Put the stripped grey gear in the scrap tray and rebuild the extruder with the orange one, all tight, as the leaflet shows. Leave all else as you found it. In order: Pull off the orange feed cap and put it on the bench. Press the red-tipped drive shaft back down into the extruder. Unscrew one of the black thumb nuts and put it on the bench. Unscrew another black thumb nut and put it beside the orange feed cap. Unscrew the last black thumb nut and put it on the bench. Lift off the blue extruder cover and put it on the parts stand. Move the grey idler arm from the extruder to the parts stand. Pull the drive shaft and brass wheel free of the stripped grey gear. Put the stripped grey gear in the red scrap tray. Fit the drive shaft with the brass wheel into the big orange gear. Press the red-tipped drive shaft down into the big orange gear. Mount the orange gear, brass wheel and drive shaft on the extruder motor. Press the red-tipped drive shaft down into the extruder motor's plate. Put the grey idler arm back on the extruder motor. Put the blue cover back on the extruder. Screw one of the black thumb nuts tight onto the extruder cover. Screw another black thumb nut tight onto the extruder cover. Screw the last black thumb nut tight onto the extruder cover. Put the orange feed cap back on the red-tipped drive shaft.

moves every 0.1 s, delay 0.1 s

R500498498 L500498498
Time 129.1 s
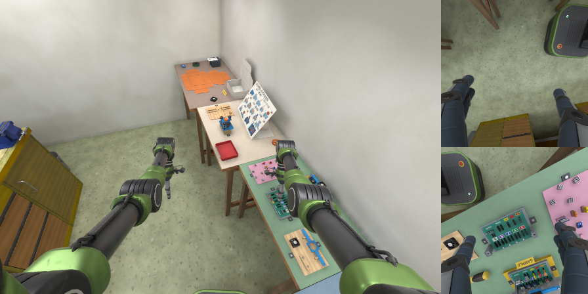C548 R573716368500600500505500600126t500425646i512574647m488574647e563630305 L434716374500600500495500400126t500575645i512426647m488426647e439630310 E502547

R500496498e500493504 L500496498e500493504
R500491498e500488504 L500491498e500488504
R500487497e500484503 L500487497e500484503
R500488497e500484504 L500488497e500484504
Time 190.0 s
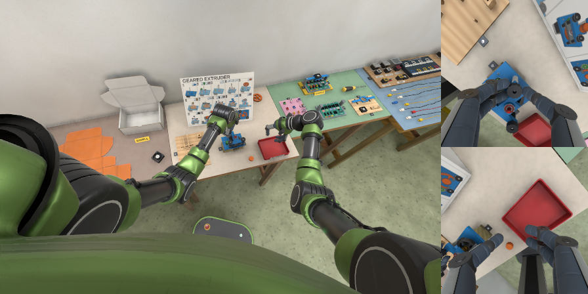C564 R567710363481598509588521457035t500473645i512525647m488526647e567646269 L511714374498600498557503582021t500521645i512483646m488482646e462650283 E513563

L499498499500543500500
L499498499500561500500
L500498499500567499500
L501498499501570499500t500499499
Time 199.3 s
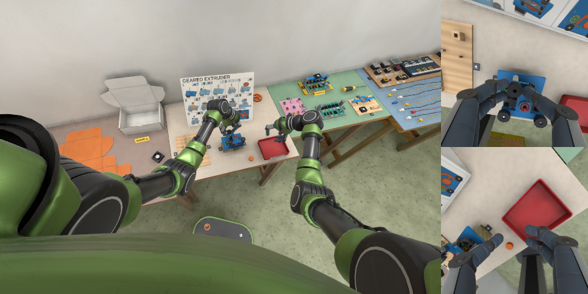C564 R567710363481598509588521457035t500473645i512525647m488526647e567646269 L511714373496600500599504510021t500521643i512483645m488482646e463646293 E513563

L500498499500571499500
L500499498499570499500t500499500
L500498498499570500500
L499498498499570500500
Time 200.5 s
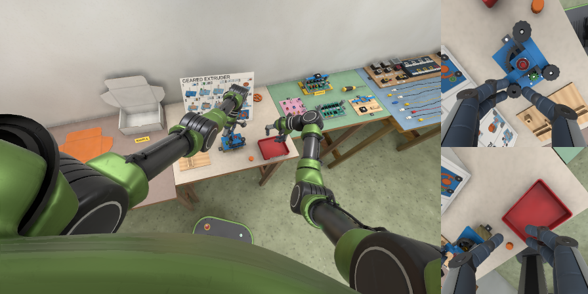C564 R567710363481598509588521457035t500473645i512525647m488526647e567646268 L510714373502600503441504420021t500520644i512483645m488482646e481623315 E513563

L498498499500570501500
L498498499500570501500
L498499499500571501500
L498499499500571501500
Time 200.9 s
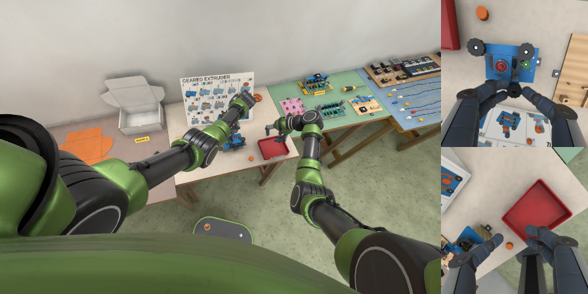C564 R567710363481598509588521457035t500473645i512526647m488526647e567646268 L510713374504600501401504486021t500520644i512483645m488482646e481632305 E513563

L498499499501571501500
L499499499501570501500
L499499499501570501500
L499499499501570500500
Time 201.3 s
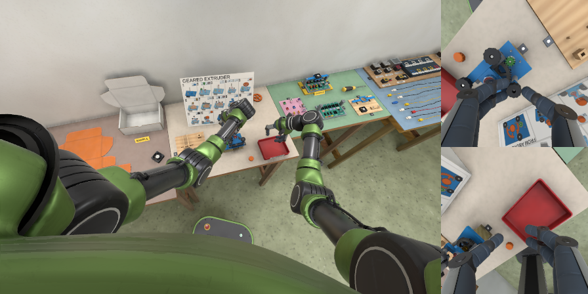C564 R567710363481598509588521457035t500473645i512526647m488526647e567646269 L510714374502600498428503570021t500520644i512483645m488482646e472645290 E513563

L499499499501570500500
L500499500501569500500
L500499500501567500500t500504502i500500501m500500501
L500499500502551499500t500498500i500502500m500503500
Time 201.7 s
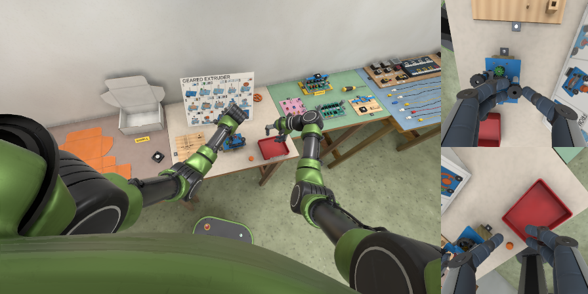C564 R567710363481598509588521457035t500473645i512525647m488526647e567646269 L511713373500600496500504600021t500521644i512483645m488482646e465650284 E513563

L500499500502531499500t500485495i500511496m500512496
Lt500471486i500522491m500522490
Lt500469483i500524489m500524488
L499499499500501500500t500474486i500521491m500522490
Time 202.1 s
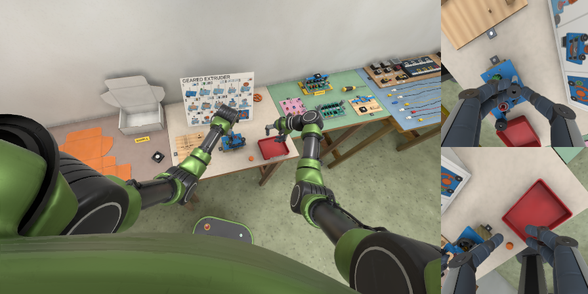C564 R567710363481598509588521457035t500473645i512525647m488526647e567646269 L511714374499600498535502594014t500517643i512487645m488485645e463651282 E513563

Lt500475487
hold
Lt500475488
L499499499500492500500
L499499499500473500500
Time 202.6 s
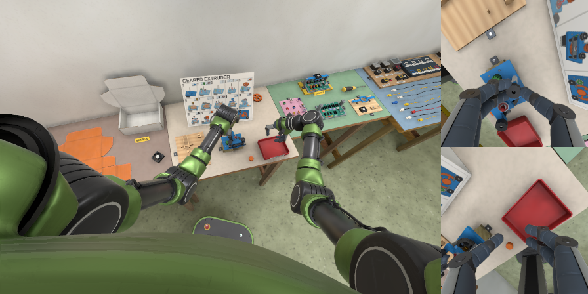C564 R567710363481598509588521457035t500473645i512525647m488526647e567646269 L511714374499600498534502594014t500517643i512487645m488485645e463650283 E513563

L499499499500453500500t500476489i500519492m500521491
L499499499500439500500
L498499499501432500500t500477489
L498499499501430500500i500518492m500520491
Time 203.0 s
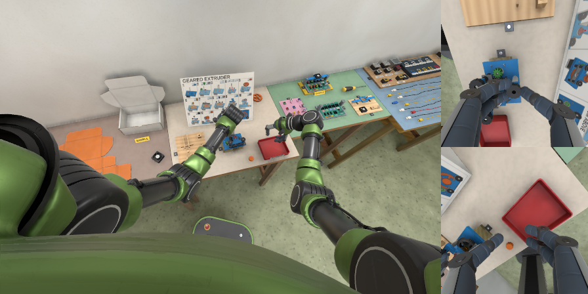C564 R567710363481598509588521457035t500473645i512525647m488526647e567646269 L511714374500600496486504599014t500517643i512487645m488486645e466649284 E513563

L499499499501429500500t500478490m500519492
L498499499501429501500i500517493
L498499499500429501500
L499498498500429501500
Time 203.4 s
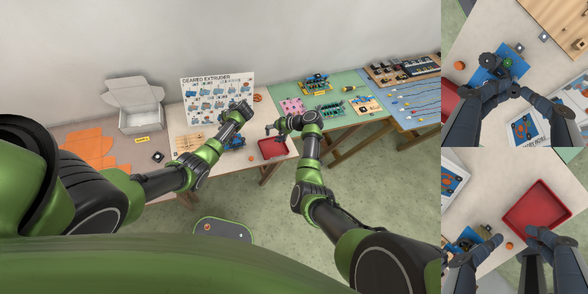C564 R567710363481598509588521457035t500473645i512525647m488526647e567646269 L510714374503600498419503558014t500517643i512487645m488485645e473644292 E513563

L499498498500429500500
L499498498500430501500t500479491
L498498498500430501500i500516493m500518492
L498498498499430501500
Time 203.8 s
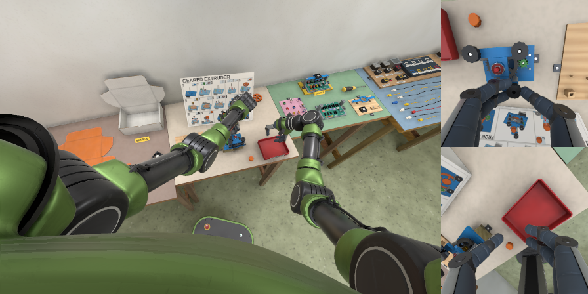C564 R567710363481598509588521457035t500473645i512525647m488526647e567646269 L510714373503600501402503482014t500517643i512487645m488485645e480633304 E513563

L498499498500429500500t500480491
L498498498500429500500
L499498497500429500500
L499498497499430499500
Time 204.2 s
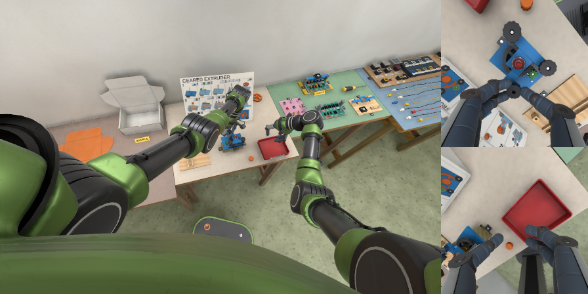C564 R567710363481598509588521457035t500473645i512525647m488526647e567646268 L511714373501600503454503411014t500517643i512487645m488485645e481622317 E513563

L499499498500430499500
L499499498500430499500
L499499498500429499500
L499499498500429499500
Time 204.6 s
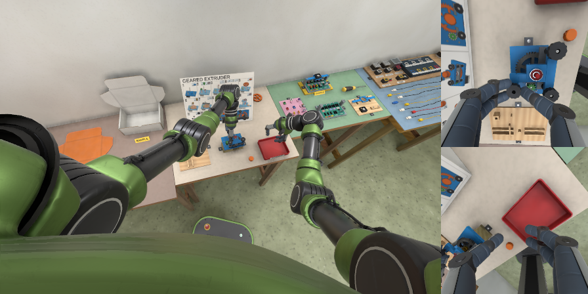C564 R567710363481598509588521457035t500473645i512525647m488526647e567646268 L511714373498600503531504405014t500517643i512487645m488485645e473630312 E513563

L499499498500429499500
L500499499500429499500
L500499499500429499500
L500499499500429499500
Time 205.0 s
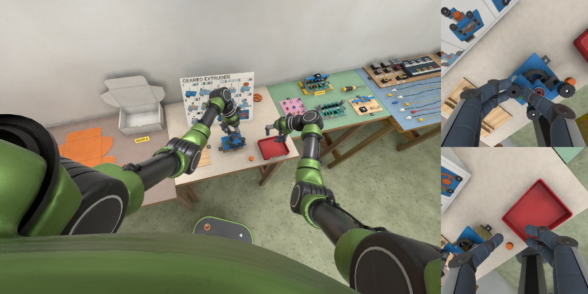C564 R567710363481598509588521457035t500473645i512525647m488526647e567646268 L511714373496600501590504457014t500517643i512487645m488485645e465641300 E513563

L499499499501430499500
L499499499501430499500
L499499499502430500500
L499499499502431500500
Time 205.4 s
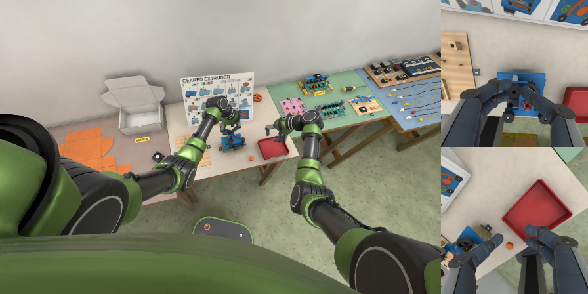C564 R567710363481598509588521457035t500473645i512525647m488526647e567646268 L511713373497600498594504535014t500517643i512487645m488486645e462648289 E513563

L499499500502436500500
L500498500502455500500
L500496500502475500500
L499497500502490500500
